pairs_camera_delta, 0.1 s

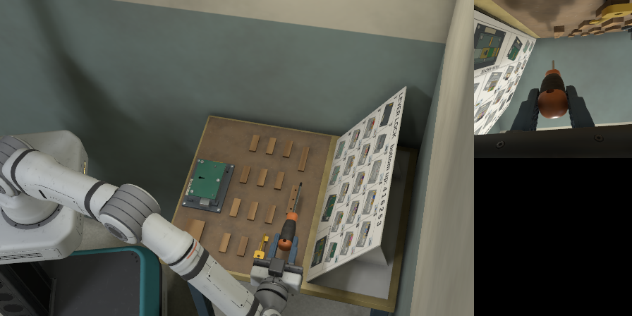R 113 193 1605, 26 -73 63, -97 -16 21, 32. Base. Camera 1544, -8 -55 -83

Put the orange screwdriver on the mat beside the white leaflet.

position x=+19 y=+26 z=+40 rotation rx=+4.3 ry=+1.1 rz=-1.1 grip=-32 | base forward=+0 left=+0 turn_left=+0.0
